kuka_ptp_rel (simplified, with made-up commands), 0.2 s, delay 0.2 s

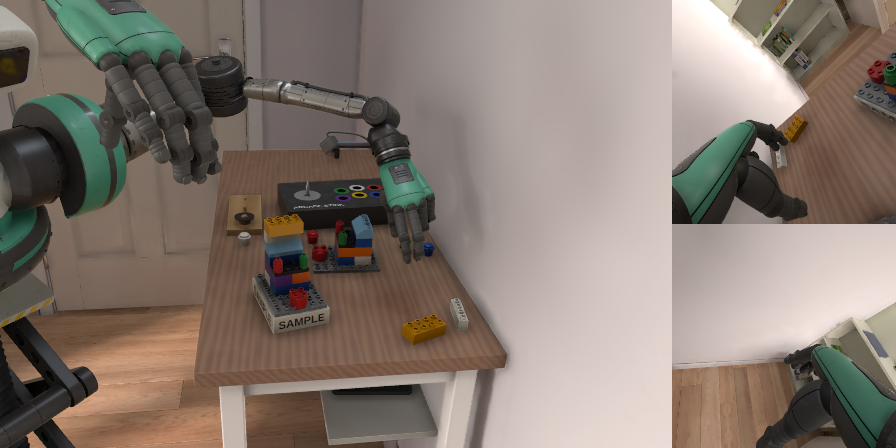R joints 141 16 -76 75 -95 103 -122, 535 -2 385, 0 0 -100, 100 0 0, 96, tips 15 -12 123, 21 106 124, 4 106 125, -13 107 122, -28 104 102. L joints -6 106 17 82 132 -56 -61, 565 481 104, 14 12 -98, -70 72 -1, 77, tips 15 -1 125, 24 -92 126, 6 -93 125, -10 -40 66, -21 -39 59. Torso joints 132. Base. Camera 905 -316 537, -46 78 -43, 85 53 4

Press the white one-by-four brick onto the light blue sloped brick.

R: PTP_REL {A1 -0.06, A2 -0.09, A3 -0.05, A4 -0.02, A5 -0.03, A6 -0.03, A7 0.04}
L: PTP_REL {A1 -12.59, A2 4.91, A3 8.28, A4 -7.66, A5 5.38, A6 2.38, A7 -8.79}
L: GRIP(76.9)
